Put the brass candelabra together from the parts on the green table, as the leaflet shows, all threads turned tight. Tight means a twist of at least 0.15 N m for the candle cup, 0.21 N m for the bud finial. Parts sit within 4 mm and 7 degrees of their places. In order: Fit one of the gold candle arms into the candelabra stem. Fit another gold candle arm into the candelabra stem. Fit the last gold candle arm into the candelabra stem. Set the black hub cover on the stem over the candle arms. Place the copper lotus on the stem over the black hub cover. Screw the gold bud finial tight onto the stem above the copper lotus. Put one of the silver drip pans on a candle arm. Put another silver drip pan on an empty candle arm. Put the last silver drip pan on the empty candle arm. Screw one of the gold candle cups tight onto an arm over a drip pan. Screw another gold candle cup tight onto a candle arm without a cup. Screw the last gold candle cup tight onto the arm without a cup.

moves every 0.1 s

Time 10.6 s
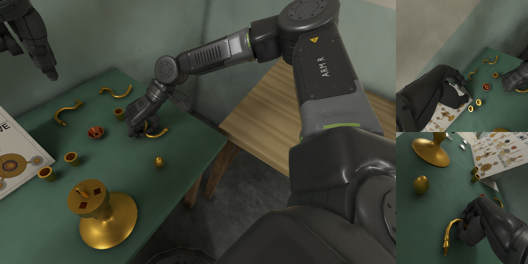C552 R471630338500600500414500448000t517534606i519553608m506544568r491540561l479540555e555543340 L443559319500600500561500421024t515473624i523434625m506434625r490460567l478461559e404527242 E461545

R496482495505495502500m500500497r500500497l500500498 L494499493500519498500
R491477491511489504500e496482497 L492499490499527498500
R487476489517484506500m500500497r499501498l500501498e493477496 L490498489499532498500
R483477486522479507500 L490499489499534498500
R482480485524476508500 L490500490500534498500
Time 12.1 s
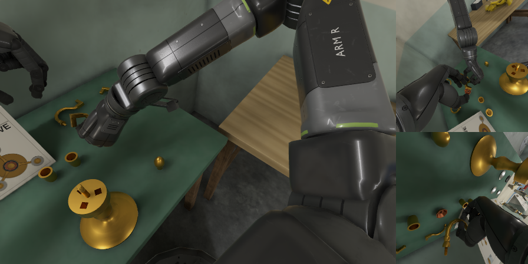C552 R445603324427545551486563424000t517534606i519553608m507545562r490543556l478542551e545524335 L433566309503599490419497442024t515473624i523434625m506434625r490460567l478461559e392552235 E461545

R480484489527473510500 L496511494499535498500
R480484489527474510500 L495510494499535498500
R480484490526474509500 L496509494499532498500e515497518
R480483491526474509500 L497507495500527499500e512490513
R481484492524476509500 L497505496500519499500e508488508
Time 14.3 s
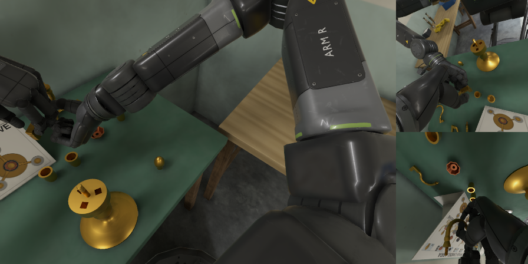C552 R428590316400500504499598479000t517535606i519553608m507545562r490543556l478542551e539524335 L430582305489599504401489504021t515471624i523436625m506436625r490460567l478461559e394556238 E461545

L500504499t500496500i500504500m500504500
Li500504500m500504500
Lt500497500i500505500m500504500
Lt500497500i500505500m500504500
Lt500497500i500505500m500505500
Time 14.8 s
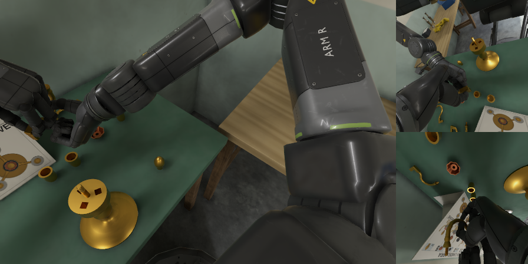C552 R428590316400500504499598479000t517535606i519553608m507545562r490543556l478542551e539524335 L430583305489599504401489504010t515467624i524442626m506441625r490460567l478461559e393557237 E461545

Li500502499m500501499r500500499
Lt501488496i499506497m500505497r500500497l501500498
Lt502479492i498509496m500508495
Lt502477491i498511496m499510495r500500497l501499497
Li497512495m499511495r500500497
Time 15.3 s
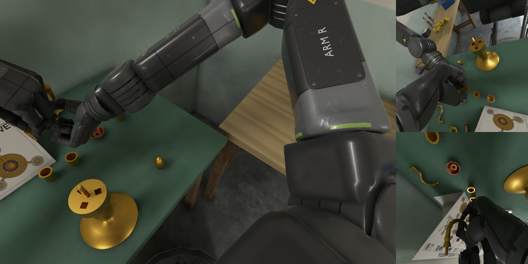C552 R428590316400500504499598479000t517535606i519553608m507545562r490543556l478542551e539524335 L430583305489599504401489504007t515464624i524443625m507442625r490460564l479461557e394557237 E461545

Rt501514492i504483487 Lr500500497l501500498
Lr500500497l500500498
Lr500500497l500500498
hold
Lt503478491r500499497l500499498
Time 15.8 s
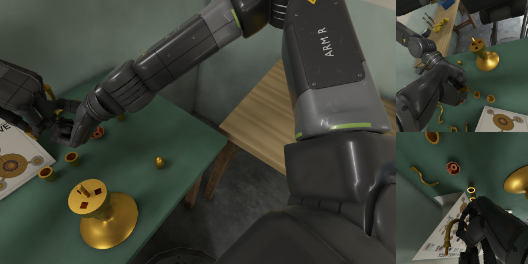C552 R428590316400500504499598479000t517534606i519553608m507545562r490543556l478542551e539524335 L430583305489599504401489504007t515465624i523443625m506443625r490460559l479460554e394557237 E461545

L501499499
hold
Lr500499499l500499498
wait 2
Rt501507496i502491494 Lr499499499
R501499499t500499500i500499500
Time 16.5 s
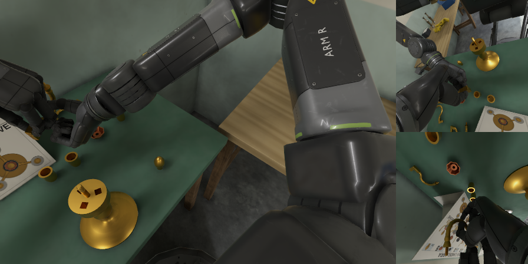C552 R428590316400500504499598479000t517534606i519553608m507545562r490543556l478542551e539524335 L430583305489599504401489504007t515464624i523443625m506443625r490458557l478459551e394557237 E461545

Ri500501500
Rt500498500i500501500
R501498499t500498500i500502499
Rt500497500i500502499
Rt500492501i499512499m500499504r500498504l500499503
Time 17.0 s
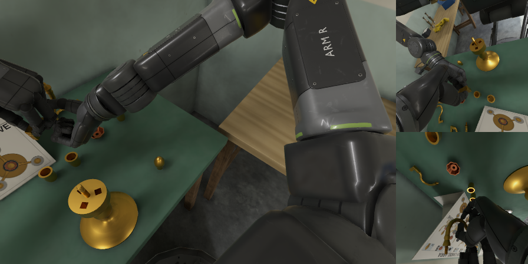C552 R428590316400500504499598479004t517532607i519556608m507545562r490543556l478542551e539524335 L430583305489599504401489504007t515464624i523443625m506443625r490458556l478458551e394557237 E461545

Rt500494500i499514499m500498507
Rt500498499i499510499m500499509r500498507l501498506
Ri499502500r500500504l500499503
R502499498m500501504r500500504l500500503
R506499498t500501500m500500502l500500502
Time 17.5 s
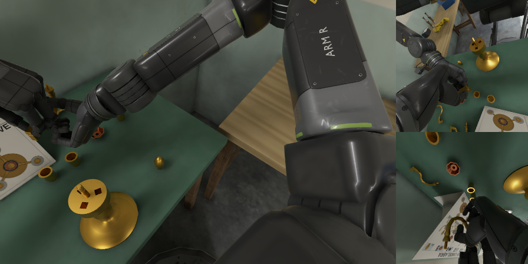C552 R429590316400500504500598479014t517527606i517568607m507543572r490541563l478540556e539524335 L430583305489599503401489504007t515464624i523443625m506442625r490458556l478458551e394557237 E461545

R513499498i500499500m500500502r500500502
R521499498r500500502
R527498499498503499500l501500501
R530497498493506498500r500499501e528499499
R529495499487511496500e525494496 Le499497499
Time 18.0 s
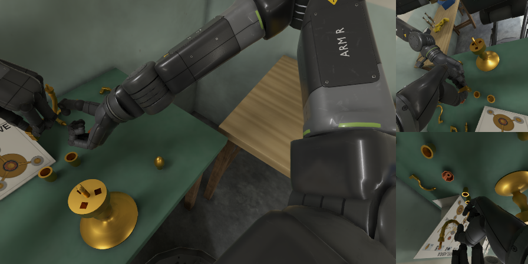C552 R437590315400501506500597477013t517528606i517567607m507543574r490541566l479540558e549524335 L430583305489599503401489504007t515464624i523443625m506442625r490458556l478458551e394557237 E461545

R526494500482516494500l500499501e520488493 L500498499
R523492500479521492500
R521492500476523491500
R520491501474524490500e508472484
R519490502474524490500e512482488
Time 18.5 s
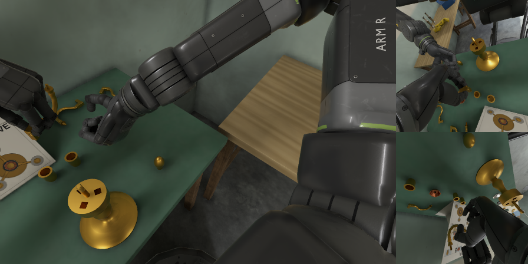C552 R450587317409522536498582443013t517528606i517567607m507543574r490540566l479539560e557515330 L430583305489599503401489504007t515464624i523443625m506442625r490458556l478458551e393556237 E461545

R519490502474524490500e515493493
R520491502474524491500e518500496
R519490503474525491500 Li499511496m499512494r500499499
R519491503474525490500
R518491503474524490500 L502496497500502500500
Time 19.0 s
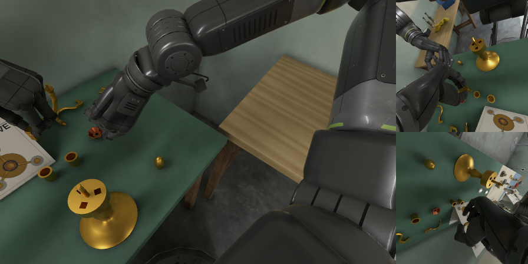C552 R461584320434555551479552417013t517528606i517567607m507543574r490540566l479539560e565513327 L430583305489599503401489504007t515464624i524443625m506442625r490457556l478458551e393556237 E461545

R518491504473524491500 L506494494500505499500
R519490505474524491500 L514488490500511499500
R520490506474524491500 L522481484499518499500
R524490506477521491500 L531475479498526499500e511484513
R530490507481518493500 L537474474497531498500e512472512
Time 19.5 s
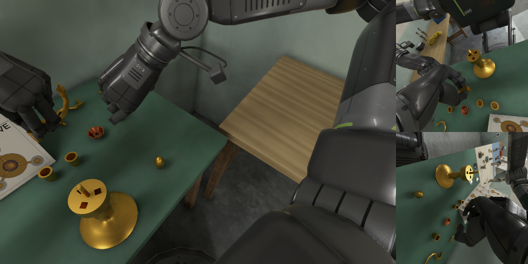C552 R472581322464584541451520415013t517528606i517567607m507543574r490540566l479539560e573517327 L438577299492600504404491526007t515464624i524443625m506442625r490457556l478458551e396553240 E461545

R539488509487513495500 L542479471497534498500e514466512
R548487511492508497500 L544488469497536497500e515472512
R550486511 L543501469497535497500e516481513
R548488511499501499500 L541513471497533497500e517494516
R538489508 L535519474497529498500e516503516
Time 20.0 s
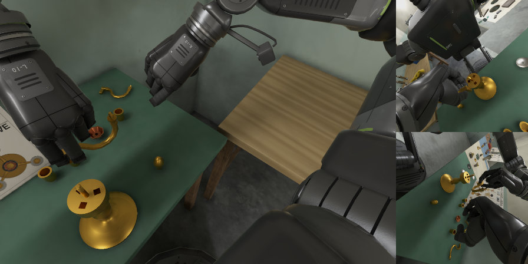C552 R493576328472590533441511420013t517528606i517567607m507543574r490540566l479539560e593530321 L459574286497600502434496575007t515464624i524443625m506442625r490457556l478458551e402541246 E461545

R527493505 L528520479497523498500
R515495503 L518515486498515498500
L509510492500507499500
L503506496
L501502498500500500500
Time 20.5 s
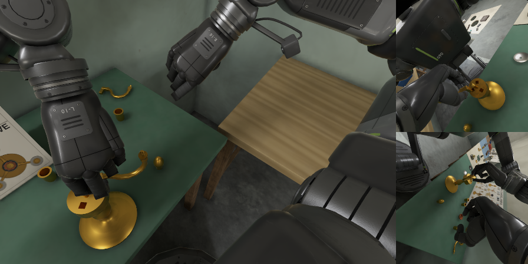C552 R501574330473591533441512420013t517528606i517567607m507543574r490540566l479539560e599536319 L467581280499600500454499589007t515464624i524443625m506442625r490457556l478458551e406545251 E461545

hold
hold
hold
L499500498500499500500
L499503498499498500500
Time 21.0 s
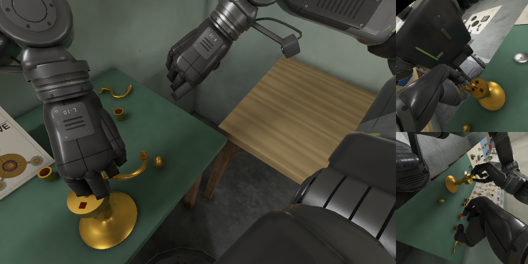C552 R501574330473591533441512420013t517528606i517567607m507543574r490540566l479539560e599536319 L467582280499600499453500588007t515464624i524443625m506442625r490457556l478458551e406546251 E461545

L499505498498498501500
L499505498498498501500
L500502498499498501500
hold
hold
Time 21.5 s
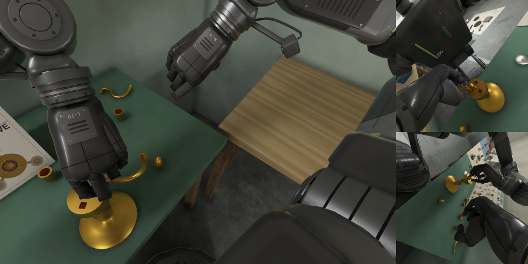C552 R501574330473591533441512420013t517528606i517567607m507543574r490540566l479539560e599536319 L467584279498600497450501587007t515464624i524443625m506442625r490457556l478458551e406547251 E461545

hold
L499499499
L499500499
L500502498t504479492
L500503498
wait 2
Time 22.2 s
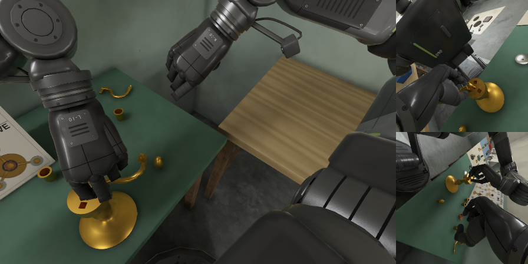C552 R501574330473591533441512420013t517528606i517567607m507543574r490540566l479539560e599536319 L467585279498600497450501587007t516465624i524443625m506443625r490457556l478458551e406548251 E461545

hold
L500500498
L500502498
L500505499500501500500
L500506499
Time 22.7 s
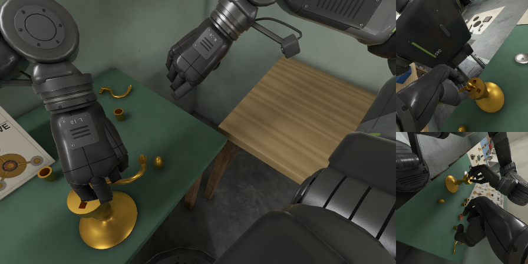C552 R501574330473591533441512420013t517528606i517567607m507543574r490540566l479539560e599536319 L467586279498600497451502587007t516465624i524443625m506443625r490457556l478458551e406548251 E461545

L500506499
L500504498
hold
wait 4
L500500498
hold
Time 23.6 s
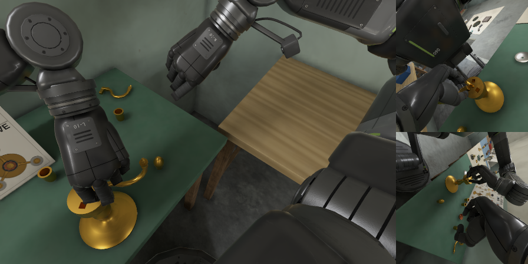C552 R501574330473591533441512420013t517528606i517567607m507543574r490540566l479539560e599536319 L467588279498600497451501587007t516465624i524443625m506443625r490457556l478458551e406550251 E461545

hold
Lt501489496i498506498m500506497
L499499498t500499500i500500501m500501500
Lt500501500i500499500m500499500
Lt500501500i500498500m500498500
Lt501502499i500497499m500498499
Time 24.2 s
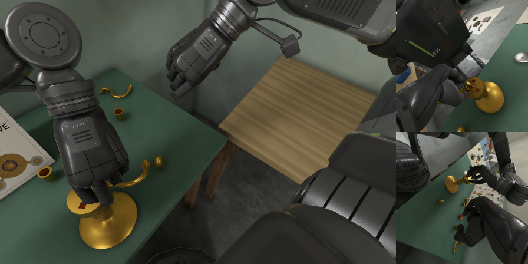C552 R501574330473591533441512420013t517528606i517567607m507543574r490540566l479539560e599536319 L467588279498600497451501587011t515467624i524441626m506441625r490457556l478458551e406550251 E461545

Lt501503500i500497500m500497500
L500499499t500505500i500495500m500496500r500501504l500501503
Lm500496500
Lt499504501r500502507l501502506
Lt499501501l501501503
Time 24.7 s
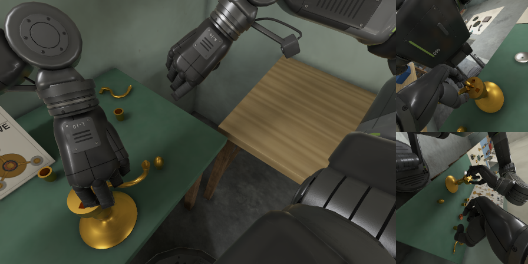C552 R501574330473591533441512420013t517528606i517567607m507543574r490540566l479539560e599536319 L467588279498600497451502587020t516471624i524436625m506436625r490459560l478460554e406550251 E461545

Lr500499503
L500495499r500500502l500500502
L500490499r500500502e502492501
L499488502501501500500t500499500r500501503
L497489505502502499500r500500501l500500502
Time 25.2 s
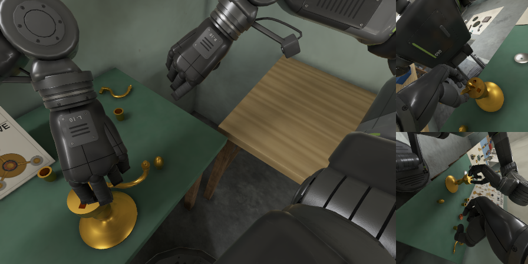C552 R501574330473591533441512420013t517528606i517567607m507543574r490540566l479539560e599536319 L467585280498600498452501587021t515471625i524436625m506436625r490459565l478461558e406547251 E461545

L495493508r500501501e503493501
L494497508502502498500l501500501e502491500
L496501506e502491500
L498504502e501494500
L500504499
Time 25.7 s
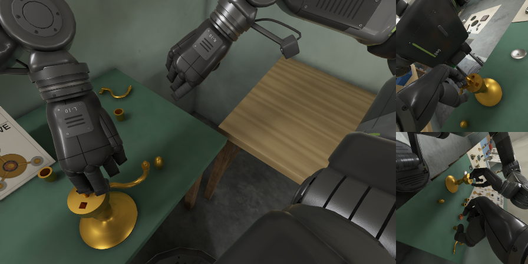C552 R501574330473591533441512420013t517528606i517567607m507543574r490540566l479539560e599536319 L465585283500600500454500589020t515471625i524436625m506436625r490460566l479461559e407544251 E461545

L500504498
hold
L499501499
hold
L500501499i499499500
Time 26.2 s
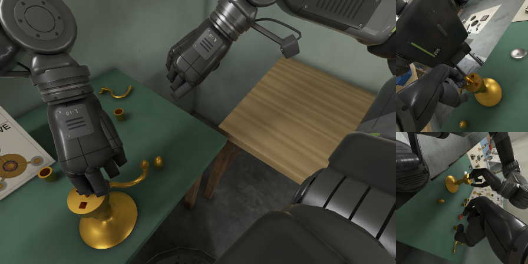C552 R501574330473591533441512420013t517528606i517567607m507543574r490540566l479539560e599536319 L465586283500600500454500589020t515471625i524436625m506436625r490460566l479461559e406545251 E461545

hold
L500499499
L500496499
L500490499i500499501
L500482498
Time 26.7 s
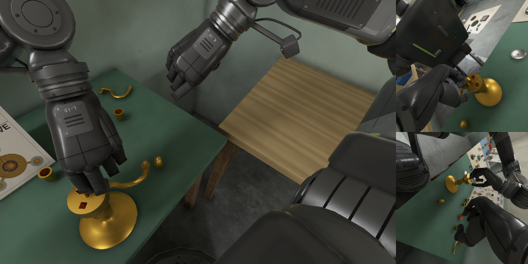C552 R501574330473591533441512420013t517528606i517567607m507543574r490540566l479539560e599536319 L465584283500600500453500589020t515471625i523435626m506436625r490460566l479461559e407544251 E461545

L500476498
L500473498
L500475499e504486500
L499481499e504487500
L500488499
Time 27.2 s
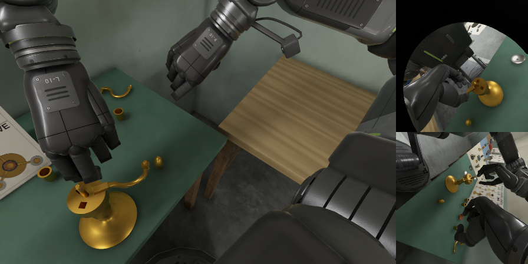C552 R501574330473591533441512420013t517528606i517567607m507543574r490540566l479539560e599536319 L465573283500600500453500589020t515471625i523435626m506436625r490460566l479461559e408538251 E461545

L500494498
hold
hold
hold
B499499503
B498494514
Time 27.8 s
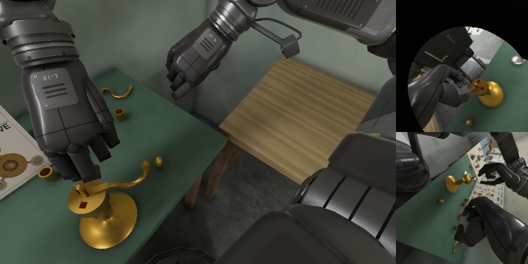C552 R501574330473591533441512420013t517528606i517567607m507543574r490540566l479539560e599536318 L465572283500600500453500589020t515471625i523435626m506436625r490460566l479461559e408537251 E461545

B495488529
B493481544
B491476556
B490471565
B489469572
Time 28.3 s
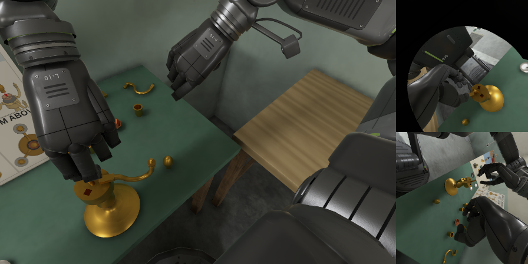C552 R501574330473590533441512420013t517528606i517567607m507543574r490540566l479539560e599537319 L465572283500600500453500589020t515471625i523435626m506436625r490460566l479461559e409537251 E461545

B489468575
B489468575
B490469571
B491473562
B492478552
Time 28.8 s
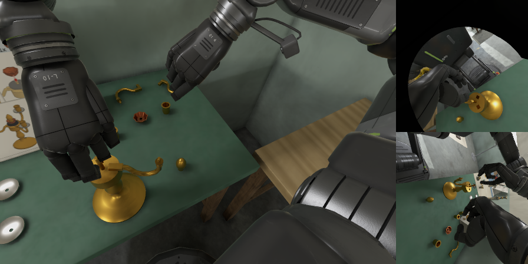C552 R501574330473591533441512420013t517528606i517567607m507543574r490540566l479539560e599536317 L465572283500600500454500589020t515471625i523435626m506436625r490460566l479461559e407537252 E461545

B493484539
B496489526
hold
hold
hold
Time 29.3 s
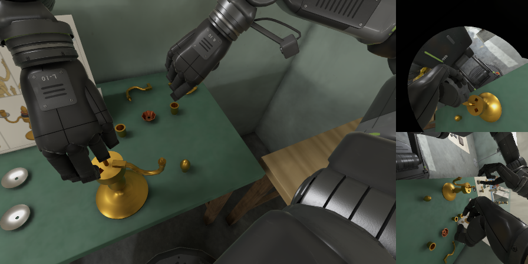C552 R501574330473591533441512420013t517528606i517567607m507543574r490540566l479539560e599536319 L465572283500600500453500589020t515471625i523435626m506436625r490460566l479461559e408537250 E461545

hold
hold
hold
hold
hold
R500499499
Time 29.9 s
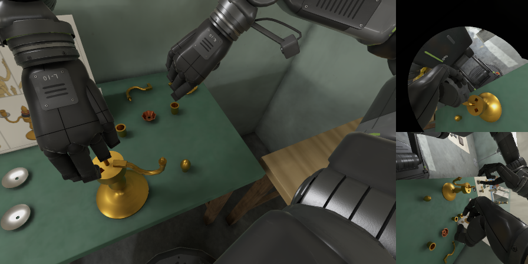C552 R501574330473591533441512420013t517528606i517567607m507543574r490540566l479539560e599536319 L465572283500600500453500589020t515471625i523435626m506436625r490460566l479461559e408537251 E461545

R500502503499503500500t500501500i500499500
R501506508498507500500t500504499i500497499m500500498r500500499l500500499
R501513517496514501500t500501500i500499500m499500500r499500500l501500500
R501520526494520501500t500503499i500498499m500500499r500500499l500500499
R502527535492526501500t500498501i500500501m500500501r500500501l500500501
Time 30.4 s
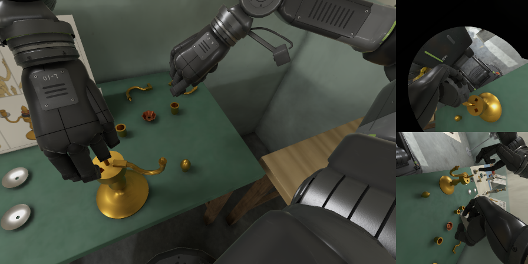C552 R501581338479593532426506433009t517530606i518565607m506543573r490540565l479539559e600539319 L465572283500600500453500589020t515471625i523435626m506436625r490460566l479461559e408537251 E461545

R502532541491530501500
R502534544490533501500t500498501
R503535545490534501500
R503534546490534501500
R503535546491534501500
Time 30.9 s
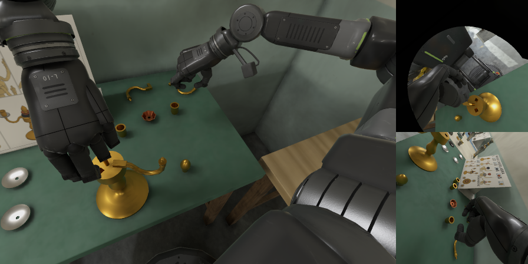C552 R503598360493597522402497482011t517528607i518566608m506543574r490540566l478539560e598540321 L465572283500600500454500589020t515471625i523435626m506436625r490460566l479461559e408537250 E461545

R503534546491534501500
R503535547491534501500
R503534547490534501500
R503534545491533501500
R503530541492530501500
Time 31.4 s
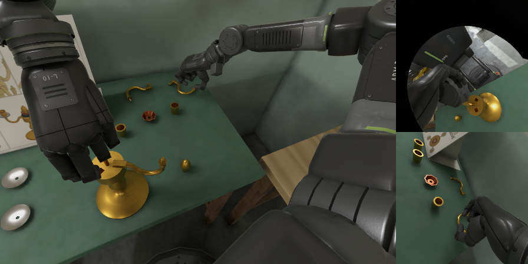C552 R505614380500600508405498532011t517528607i518566608m506543574r490540566l478539560e586535328 L465572283500600500454500589020t515471625i523435626m506436625r490460566l479461559e408537250 E461545

R502524534494525501500
R501517524495519501500
R500510515497512501500
R500504507499506501500
R500500502
